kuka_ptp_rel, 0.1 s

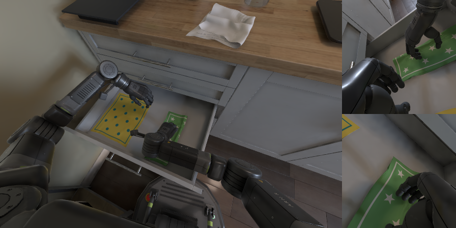R joints 48 -8 -83 83 -7 -96 91, 406 140 504, 1 0 -100, 98 -17 1, 54, tips 15 12 124, 21 81 125, 4 81 125, -12 82 121, -28 84 109. L joints 52 51 -38 88 94 -80 -71, 502 274 613, -1 0 -100, 0 100 0, 26, tips 15 -26 124, 21 -67 126, 4 -67 125, -13 -68 122, -27 -70 109. Torso joints 110. Base. Head 14 46. Camera 210 22 1154, 44 17 -88, 23 -97 -7

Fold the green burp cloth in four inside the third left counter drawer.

R: PTP_REL {A1 -0.16, A2 0.11, A3 -0.04, A4 -0.21, A5 -0.13, A6 0.34, A7 0.08}
R: GRIP(53.9)
L: GRIP(26.1)
